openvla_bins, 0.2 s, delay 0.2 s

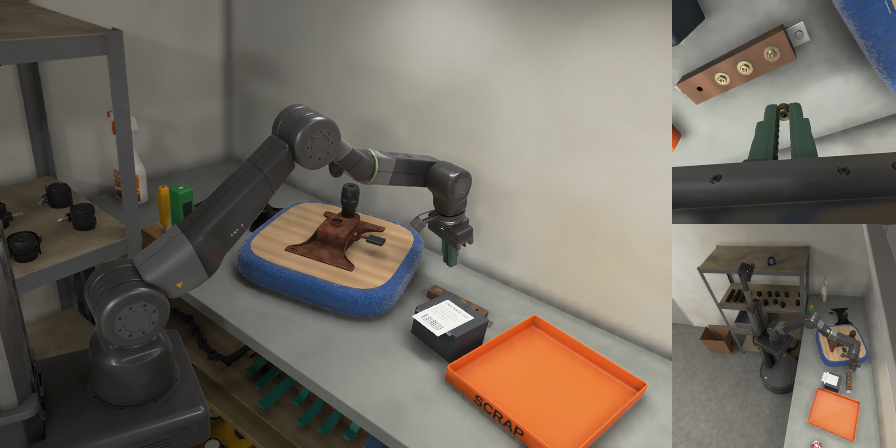R 279 87 1323, 12 80 58, -49 -46 74, 9. Base. Camera 1711, 9 -88 -47

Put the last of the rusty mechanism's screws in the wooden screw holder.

145 148 112 120 127 147 15 128 128 128
